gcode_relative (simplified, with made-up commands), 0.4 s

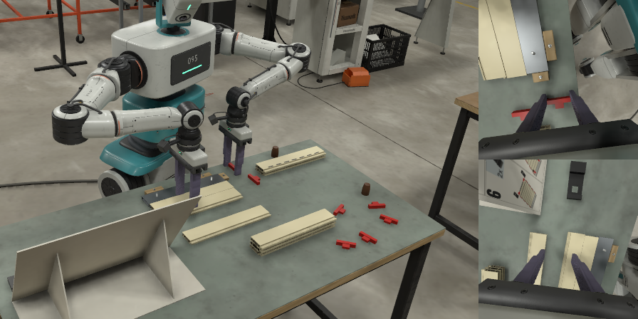R 349 -275 94, 1 0 -100, -93 37 -1, 65. L 288 62 13, 0 0 -100, -92 38 0, 56. Base. Camera 1138 -1344 1006, -44 74 -50, 84 54 8

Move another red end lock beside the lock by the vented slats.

T1 G91 G1 X62.5 Y-8.6 Z-26.3 A0.0 B0.1 C-0.5 S81.6
T2 G91 G1 X0.1 Y-0.2 Z41.3 A0.0 B0.0 C0.0 S67.5
